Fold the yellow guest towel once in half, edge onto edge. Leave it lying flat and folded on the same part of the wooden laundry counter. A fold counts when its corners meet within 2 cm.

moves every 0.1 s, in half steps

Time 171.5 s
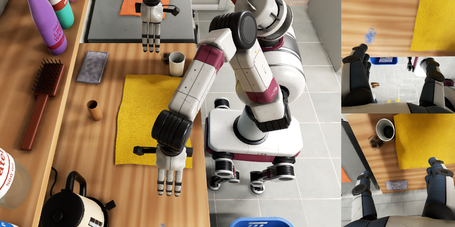C559 R486679444500600500492500400126t500425645i523574647m500574647r477574647e537633505 L503685314500600500508500600126t500576645i523426647m500426647r477426647e543620383

hold
R500502500 L500502500
Re501496498 L498502499e501496498
R498502499e503492497 L498502499e502490496
R500502500e506488496 L500502500e504484495
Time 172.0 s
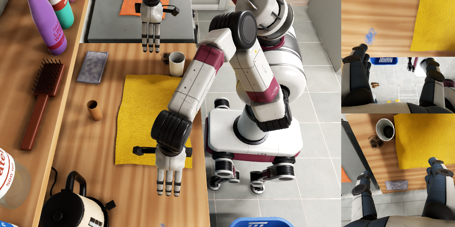C559 R486679444500600500492500400126t500425645i523574647m500574647r477574647e537632504 L503685314500600500508500600126t500576645i523426647m500426647r477426647e543619383

Re506484496 Le505480493
Re509482495 Le505476493
Re509478493 Le506474492
Re509476493 Le504472491
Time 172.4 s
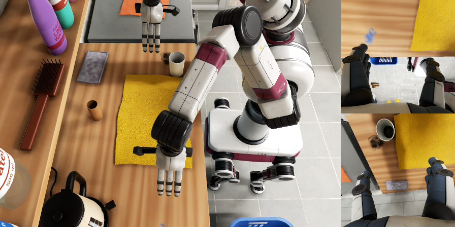C559 R486679444500600500492500400126t500425645i523574647m500574647r477574647e539628503 L503685314500600500507500600126t500576645i523426647m500426647r477426647e545614381

Re509474493 Le505470489
Re509474493 Le505468489
Re507476494 Le505470489
Re507476494 L500500500e502472490
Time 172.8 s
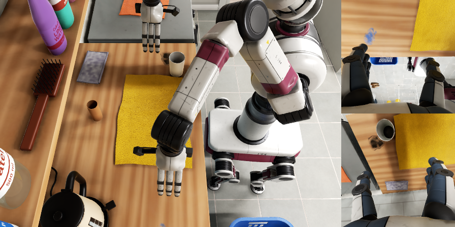C559 R486680444500600500492500400126t500425645i523574647m500574647r477574647e541622502 L503685314500600500507500600126t500576645i523426647m500426647r477426647e546608379

R500500500e506476496 Le501472492
Re506474496 Le499470491
Re504474495 Le499472491
R500500500e503478497 L500500500e499476493
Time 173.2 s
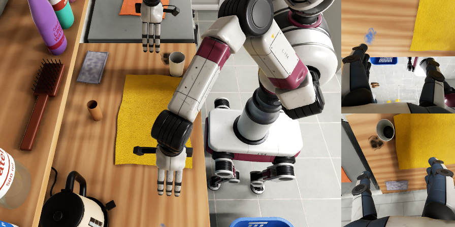C559 R486679444500600500492500400126t500425645i523574647m500574647r477574647e542617501 L503685314500600500508500600126t500576645i523426647m500426647r477426647e545602377

Re501484498 Le498480495
L500498500
R502498501e500490500 L500496500e501490498
hold
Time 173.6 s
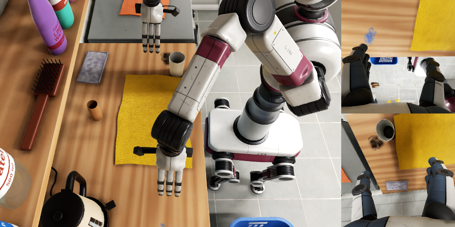C559 R486680444500600500492500400126t500425645i523574647m500574647r477574647e542615500 L503685314500600500508500600126t500576645i523426647m500426647r477426647e545599376

R500496500
hold
L500498500
hold
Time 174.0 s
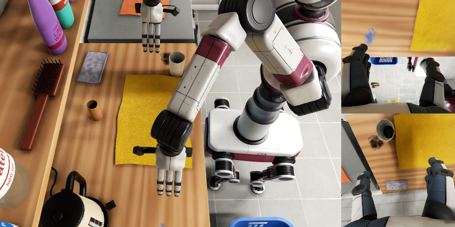C559 R486680444500600500492500400126t500425645i523574647m500574647r477574647e543614500 L503685314500600500508500600126t500576645i523426647m500426647r477426647e545598376

hold
R502508496500514500500t500508500i500492500m500492500r500492500 L495504513500514500500t500492500i500509500m500509500r500509500
R501518492500530500500t500512500i500488500m500488500r500488500 L487510527500530500500t500488500i500512500m500512500r500512500
R503528488500548500500i500489500m500489500r500489500 L480516537500548500500t500489500i500511500m500511500r500511500
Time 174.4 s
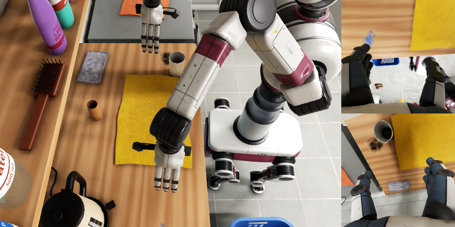C559 R487681444500600500482500402117t500431646i523566647m500566647r477566647e542614500 L502686317500600500518500598118t500569646i523434647m500434647r477434647e546598376

R504534486500560500500t500509499i500490499m500490499r500490499 L477522545500562500500t500491499i500511499m500511499r500511499
R504542486500568500500t500507499i500489499m500489499r500489499e495500485 L472528551500568500500t500493500i500511500m500511500r500511500
R503550488500570500500t500506500i500491500m500491500r500491500e494504484 L470536557500570500500t500494500i500509500m500509500r500509500
R502556490500572500500t500506500i500495500m500495500r500495500e492504482 L469544559500570500500t500493500
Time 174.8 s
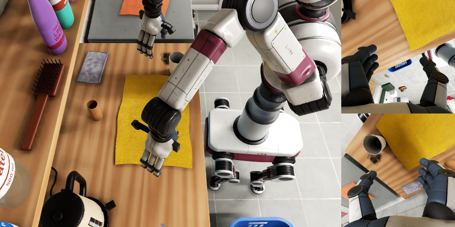C559 R487690441500600500439500421095t500440645i523554646m500554646r477554646e541614496 L496692327500600499561500579096t500560645i523446647m500446647r477446647e546597378

R502560490499572502500t500506500i500499500m500499500r500499500e493506480 L470552557502572501500t500493500e490510502
R503564488499572502500t500504501i500495500m500495500r500495500e491508479 L471558553502572501500t500497501i500504500m500504500r500504500
R504568491500572500500t500500499i500499500m500499500r500499500 L475564550502572501500t500501500i500501500m500501500r500501500
R501570492500572500500t500502500i500499500m500499500r500499500 L477568545500572500500t500498500
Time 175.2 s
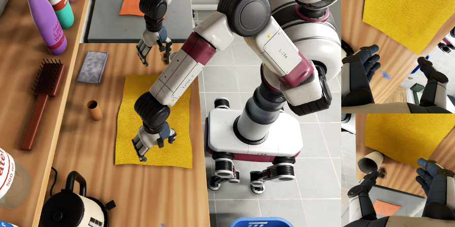C559 R488704439500600500407500463088t500444646i523550647m500550647r477550647e540616491 L490704339500600500593500537088t500556646i523450647m500450647r477450647e543601377

R500572494500570500500t500512500i500495500m500495500r500495500 L481572535500568500500t500488500i500505500m500505500r500505500
R502574496500558500500t500503500i500501500m500501500r500501500 L484572528502556501500t500497499i500499500m500499500r500499500
R502572496499542502500e482528480 L488570523502540501500t500499499
R502566496499524502500 L492566518499524502500
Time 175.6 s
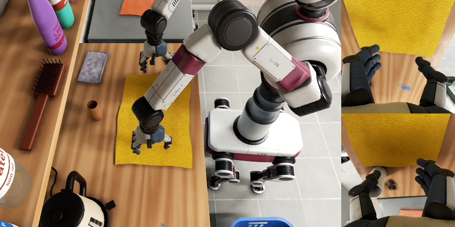C559 R488720438500600500400500505082t500449645i523550647m500550647r477550647e537620485 L487720346501600500600499496083t500551645i523450647m500450647r477450647e537606373

R501558498500512500500 L495558513499510502500
R500542500 L497542507
R499528497500502500500 L498528504502500501500
R500512500
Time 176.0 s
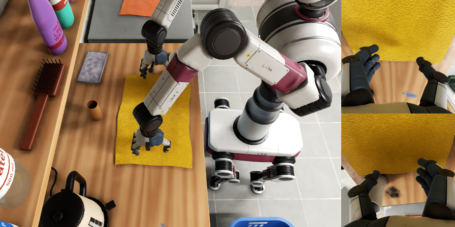C559 R488729437501600500401501510085t500448645i523551647m500551647r477551647e534625483 L486729348500600500600500491086t500552645i523449647m500449647r477449647e533612372

L500504500
L500500500
R500500500
R498502499 L500502500
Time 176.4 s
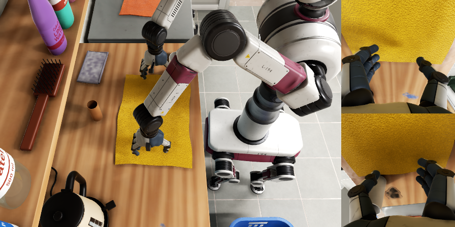C559 R488730437500600500401500511085t500448645i523551647m500551647r477551647e534625482 L486730348500600500600500491086t500552645i523449647m500449647r477449647e533612371

R499512497 L500510500
R499524497 L499524502500502500500
R497540497 L497540501e483528504
R497548497 L497550501500502500500e480534500
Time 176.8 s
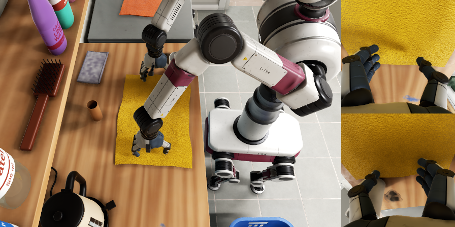C559 R488734437500600500401500511085t500448645i523551647m500551647r477551647e533628481 L486735348500600500600500490086t500552645i523449647m500449647r477449647e531615371

R499542497 L499542502e483528493
R500528500499502502500 L500528500
R502514501 L500512500
hold
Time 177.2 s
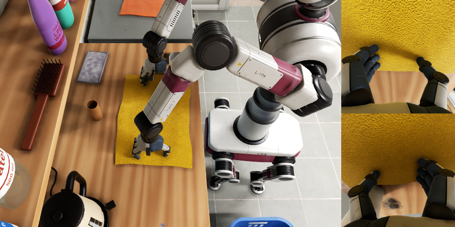C559 R488741436500600500401500511086t500448645i523551647m500551647r477551647e531632480 L486740348499600500599501490086t500552645i523449647m500449647r477449647e528619370

hold
hold
Rt500503500i500496500m500495500r500495500 Lt500496500i500504500m500504500r500504500
Rt500511500i500488500m500488500r500488500 Lt500488500i500512500m500512500r500512500
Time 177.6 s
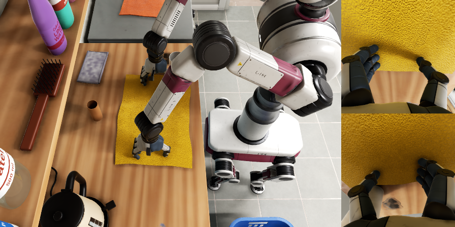C559 R488741436499600500401499511085t500448645i523551647m500551646r477551646e531632480 L485741348499600500599501490085t500552645i523449647m500449647r477449647e528619370

Ri500488500m500488500r500488500
Rt500510500i500488500m500488500r500488500 Li500512500m500512500r500512500
Rt500507500i500488500m500488500r500488500 Lt500494500i500512500m500512500r500512500
Rt500506500i500488500m500488500r500488500 Lt500495500i500512500m500512500r500512500
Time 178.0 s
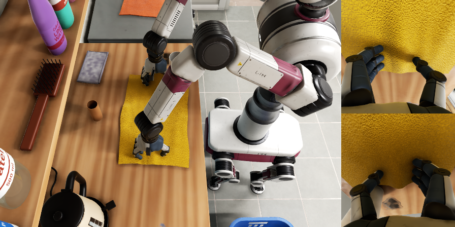C559 R488741437499600500401499511064t500457645i523539647m500539646r477539646e531632480 L485741348499600500599501490064t500543645i523461647m500461647r477461647e528619370

Rt500506500i500488500m500488500r500488500 Lt500493500i500512500m500512500r500512500
Rt500511500i500488500m500488500r500488500 Lt500489500i500512500m500512500r500512500
Rt500512500i500488500m500488500r500488500 Lt500488500i500512500m500512500r500512500
Rt500512500i500488500m500488500r500488500 Lt500488500i500512500m500513500r500512500
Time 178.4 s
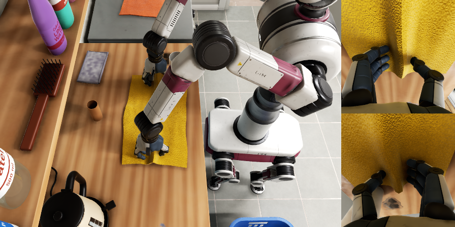C559 R488741437499600500401499511044t500464645i523526647m500526646r477526647e531632480 L485741348499600500599501490043t500535645i523473647m500474647r477473647e528619370

Rt500513499i500488500m500488500r500488500 Lt500488500i500512500m500513500r500512500
Rt500513499i500489500m500489500r500489500 Lt500488500i500512500m500512500r500512500
Rt500513500i500494500m500495500r500495500 Lt500487500i500506500m500506500r500505500
Rt500512500i500495500m500495500r500496500 Lt500487500i500506500m500505500r500505500
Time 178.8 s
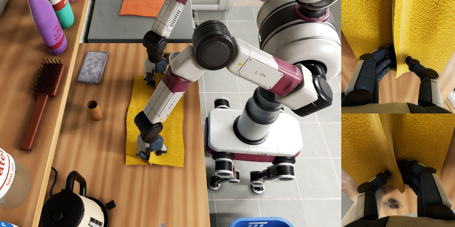C559 R487741437499600500401499511020t500477645i523514647m500514647r477514647e531632480 L485740348499600500599501490019t500523645i523485647m500486647r477485647e528619370

Rt500505498i500496499m500497499r500497499 Lt500490496i500506498m500507497r500506498
Rt500515494i500489497m500490497r500489497 Lt500481491i500513496m500514495r500513496
Rt500523488i500484494m500484494r500484494 Lt500476487i500516494m500518493r500516494
Rt500523488i500485494m500485494r500485494 Lt500480490i500513495m500513495r500513495
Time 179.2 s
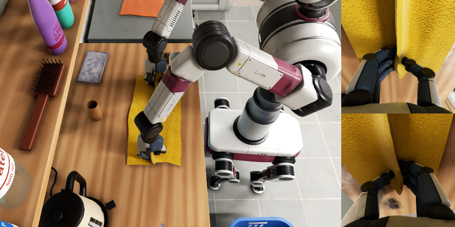C559 R488741437500600500401500511005t500486643i523507645m500510645r477507645e531632480 L485741348500600500599500490005t500513643i523493645m500491645r477495644e528619370

Rt500519491m500487496r500489496 Lt500484492i500508497m500512496r500506498
R500494500t500516492i500493497m500489496r500494498 L500496500t500486494i500506498m500511497r500502500
R497486501t500514494i500494498m500490497r500496499 L500486500t500488495i500505498m500510497r500500501
R497474501t500513494i500495498m500491497 L500474500t500489496i500504499r500500501
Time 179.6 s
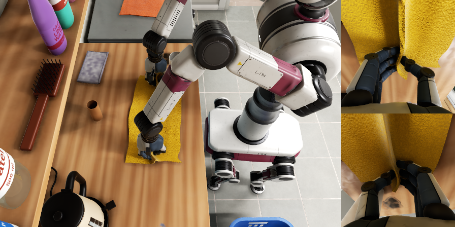C559 R488740437500600500401500511004t500487643i523504644m500509645r477503644e532631480 L485740348500600500599500490004t500513643i523495645m500492646r477499643e529618370

R500464500t500512495r500497499 L500464500t500491497m500508498r500499501
R502464501t500511496i500496499m500492498e506482511 L500464500t500493497i500503500m500507498r500498501
R502472501t500509497i500497500m500493498r500498500 L500472500t500495498i500502500m500507498
R500486500t500508497r500499500 L500486500t500496499i500501500m500506499r500497501
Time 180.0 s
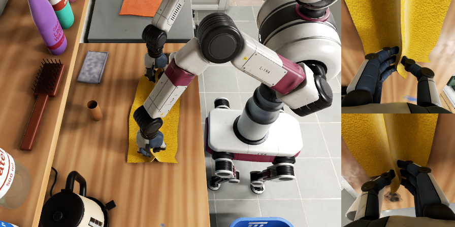C559 R488733437500600500401500511005t500486643i523505645m500509646r477503644e533627482 L485733348500600500599500490004t500513644i523494646m500492646r477497644e532614371

Rt500507497i500497499 L501496498t500498499m500505499r500497501
Rt500506498i500498499m500494498r500500501 Lt500499499i500500501m500504499
Rt500504499i500499500m500495499r500501501 Lt500499500r500498502
Rt500502499m500496499 Lt500499500m500503499
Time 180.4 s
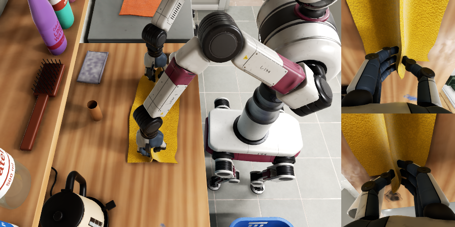C559 R488732437500600500401500511005t500485644i523505646m500509647r477504646e533627482 L486732348500600500599500490005t500515644i523493647m500492647r477495645e532613371

R500500500t500502499i500500501r500501500 L500500500t500499500i500500499r500499501
Rt500501500m500497499 Li500500499
Rt500501500 Lt500499500
Ri500500499e496510514
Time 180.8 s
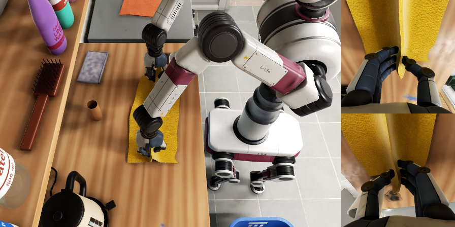C559 R488732437500600500401500511006t500484644i523506647m500508647r477505646e533627482 L486732348500600500599500490005t500515645i523493646m500492647r477494646e532613371

Rt500501500m500498500r500501501e494518524
R500496500 L500496500
R500480496t500500501 L499480493t500499500
R498456490500498504500 L497458486500500504500
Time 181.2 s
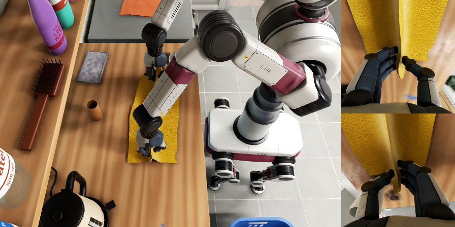C559 R487730436500600500401500511006t500484645i523506646m500508647r477506647e533628485 L485730348500600500599500490005t500516645i523493646m500493647r477494646e533612371

R495434485501496509500t500501500i500500501 L496436479501498509500
R488418482501496513500 L490418476501496513500
R476414484502496520500e526448496 L477414477500494520500e542448492
R465420485503494525500i500499500r500499500 L463420480501494524500e536456491
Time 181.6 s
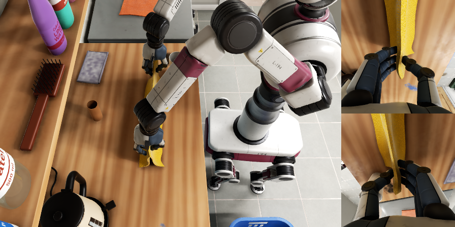C559 R485714433490599501401490508006t500483645i523506647m500508647r477506647e538618483 L483715343490599501599510492005t500516645i523493646m500493647r477494646e540602369

R447440493503492525500 L447440487500494526500e522474488
R435462495501492524500 L436462493503494525500e507490483
R444488498502494520500 L444486498502494520500e496502483
R462500502502496516500 L461500499500496515500e496502483
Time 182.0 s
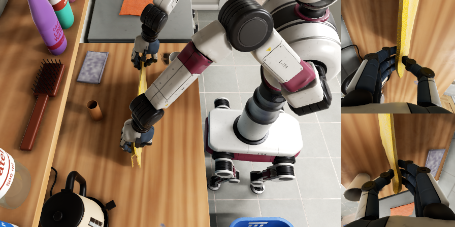C559 R473705431473596501404473503006t500484645i523506647m500508647r477506647e539614481 L471706341473596501596527497005t500516645i523493646m500493647r477494646e543599366

R493510501500498511500 L492510499500498511500e501498483
R517516501500500511500 L518516499501500509500e510490476
R539526499500500511500 L539524499500500511500
R555532497501500513500 L555530497501500513500
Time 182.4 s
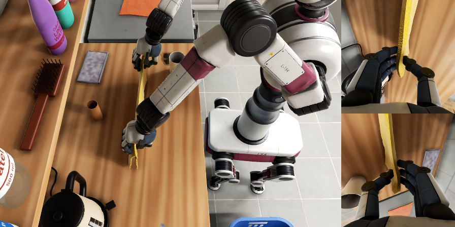C559 R475709431465594501406465502006t500484645i523506647m500508647r477506647e541611479 L473709341466594501594534498005t500516645i523493646m500493647r477494646e544597361

R564532498500500515500 L564534496500500515500
R568534498500500515500e536458446 L569536496500500515500
R567536500501500513500e533470442 L568536498501500513500
R567538500501500513500e523484451 L565538499501500513500
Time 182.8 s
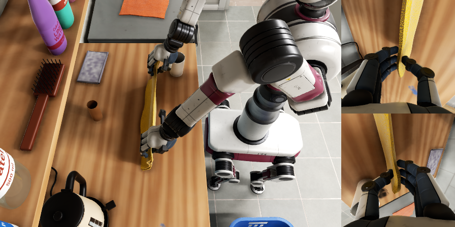C559 R488716431455589501411455502006t500484645i523506647m500508647r477505647e549603468 L486716341456590501590544498005t500516645i523493646m500493647r477494646e551595337

R566542502501500513500e501504481 L564542498500500515500
R563544500500500515500e481522499 L562544498500500515500
R555550499500500515500e470536500 L555548497500500515500
R546550498498500514500e460552507 L546550498500500515500
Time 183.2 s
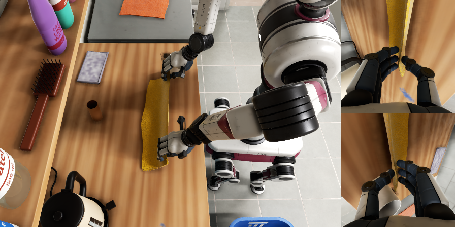C559 R501725431446584502416446501006t500484645i523506647m500508647r477505647e546606465 L499725341446584501584554498005t500516645i523493646m500493647r477494646e556607310

R536550498499500513500e454562518 L538552498501500513500
R525546497500502511500e454568518 L526546500500500511500
R515534500500502506500e467556512 L515534500500500506500
R509522499500500504500e478538510 L507520499500500504500
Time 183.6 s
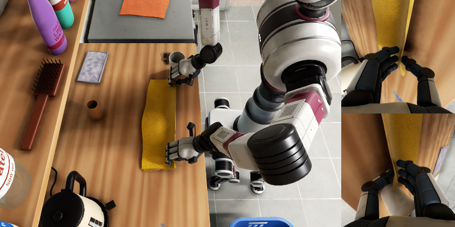C559 R507735431439580502420439502006t500484645i523506647m500508647r477505647e538619468 L505735341439580501580561498005t500516645i523493646m500493647r477494646e556622298

L503510499
hold
hold
hold
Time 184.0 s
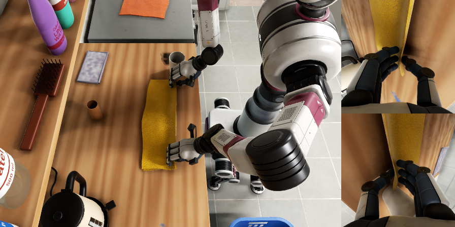C559 R508736431439579502421439502006t500484645i523506647m500508647r477505647e536621469 L505736340439579502579561498005t500516645i523493646m500493647r477494646e556624297

hold
hold
Lm500501499r500499500
Rt500498500i500504500m500503500r500504500 Lt500502500i500496501m500497500r500495501
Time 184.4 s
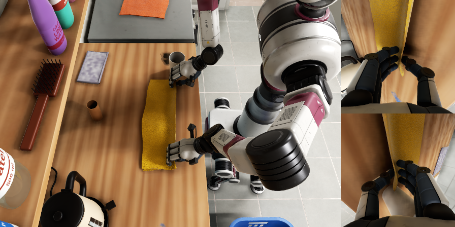C559 R508736431439579502421439502006t500484645i523506647m500508647r477505647e536621469 L505736340439579502579561498005t500516645i523493646m500493647r477493646e556624297

Rt500492500i500514500m500512500r500514500 Lt500508500i500487501m500487501r500486501
Rt500488500i500519500m500519500r500519500 Lt500513500i500483500m500481500r500481500
Rt500489500i500517500r500519500 Lt500512500i500483500m500483500r500483500
Ri500512500m500511500 Lm500488500
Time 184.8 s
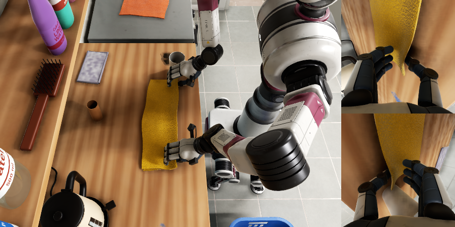C559 R508736431439579502421439502030t500474645i523521647m500523647r477521647e537621469 L505736340439579502579561498030t500525645i523478647m500478647r477477647e556624297

Lm500494500
hold
hold
hold
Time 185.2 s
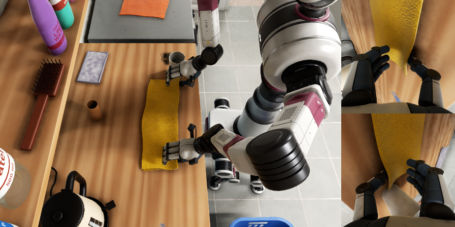C559 R508736431439579502421439502039t500471645i523527647m500527647r477528647e537621469 L505736340439579502579561498040t500529645i523472647m500472647r477472647e556624297

Rt500498500i500502500m500502500r500502500 Lt500502500i500497500m500498500r500497500
R510500498499500493500t500489500i500511500m500511500r500510500 L510498502499500493500t500511500i500489500m500489500r500489500
R519498495500500485500t500485500i500515500m500515500r500515500 L522496505500500485500t500515500i500485500m500485500r500485500
R528490484500500474500 L529490519500500474500
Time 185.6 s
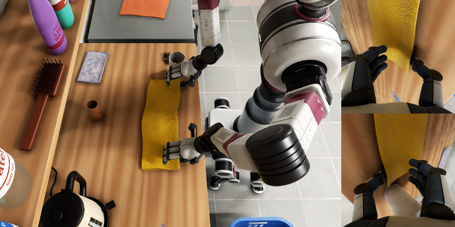C559 R510736430443582502418443502053t500464646i523535647m500535647r477535647e537620470 L508736341443582501582557498055t500536645i523464647m500464647r477464647e555621299

R530482469500500468500m500508499 L531484530499500467500
R521480455499500465500m500503499 L524480542498500462500
R512484446498500462500 L515482552498500462500
R506494444498500462500 L511494557498500462500
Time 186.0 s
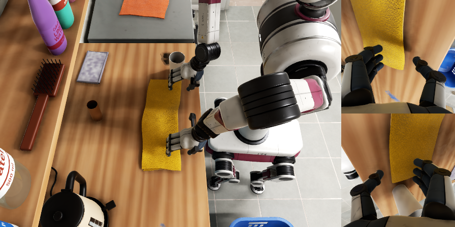C559 R515732422464593502407464502068t500456645i523542647m500543647r477543647e541614467 L513732349465594500594535498069t500544645i523457647m500457647r477457647e548604324

R510506446498500462500 L510506554500500463500
R515524459497500466500 L513524542500500468500
R520538474497500471500 L518536529501500472500
R520538484500500478500 L520538515500500478500
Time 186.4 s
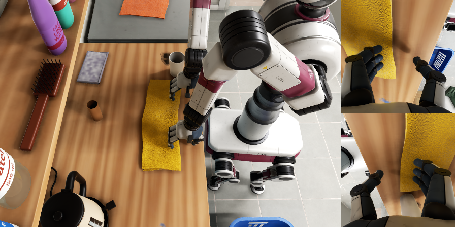C559 R518737413488599500401488503069t500456645i523543647m500543646r477543647e535623468 L517737358488599500599512498070t500544645i523457647m500457647r477457647e540601357

R516528494499500487500 L516528504500500485500
R510516502500500494500 L510516498
R504506506 L504506495
R502502510e497504512 L502504490
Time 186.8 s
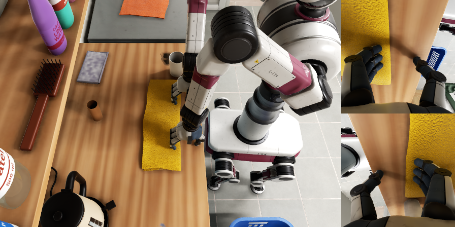C559 R520740412494600500400494502069t500456645i523543647m500543646r477544647e534628469 L519740359494600500600506498071t500544645i523456647m500456647r477456647e537604362

R502502512 L501504487m500501500
R500504511r500499500 L500502489
Li500501500m500502500r500502500
L500504494m500502499r500502499
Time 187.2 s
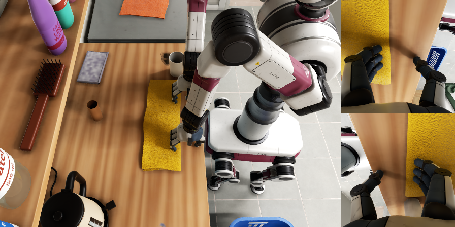C559 R520740413494600500400494502069t500456645i523543647m500543646r477543647e533628470 L519740357494600501600506497070t500544645i523456647m500456647r477456647e538604361

hold
R498500504t500496500i500503500m500504501r500503500 L500502496t500504500i500497500m500498500r500498500
R498488506500500500500t500489500i500511500m500512501r500511500 L499488491t500510500i500490500m500490500r500490500
R495470513499500502500i500513500m500514500r500513500 L495470485499500502500i500488500m500488500r500488500
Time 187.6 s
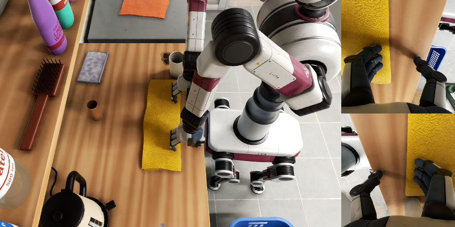C559 R520740414494600500400494502076t500453645i523546647m500547647r477546647e534627471 L519740357494600500600506497075t500547645i523454647m500454647r477454647e538604361

R488450528500502506500i500509499m500509499r500509499 L487452475500500506500r500491500
R485440541501502509500i500502499m500502499r500502499 L480440459499500508500i500497500m500497500r500497500
R478436552501500509500i500499500m500498500r500499500e522454557 L476436449501500509500e540460504
R474438556501500507500m500498500 L473438445501500509500i500501500r500501500e537466500
